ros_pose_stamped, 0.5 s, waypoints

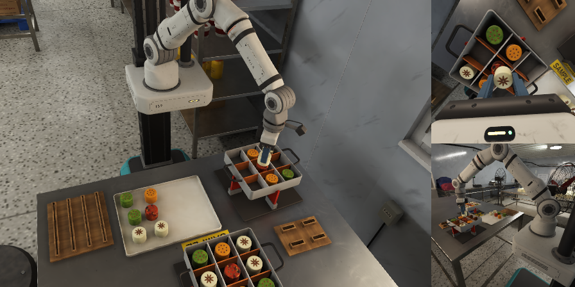R 637 211 181, 0 0 -100, 76 -65 1, 39. Base. Camera 1299 -291 933, -67 32 -67, 36 93 8
pose: {position: {x: 0.6367, y: 0.2110, z: 0.1808}, orientation: {x: 0.909, y: 0.416, z: 0.001, w: 0.003}}
gripper: {position: 0.0394}
base: {forward: 0.0000, left: 0.0000, turn_left: 0.000}

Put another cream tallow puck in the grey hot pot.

pose: {position: {x: 0.6197, y: 0.2832, z: 0.1707}, orientation: {x: 0.911, y: 0.413, z: 0.004, w: 0.000}}
gripper: {position: 0.0295}
base: {forward: -0.0003, left: 0.0000, turn_left: 0.000}
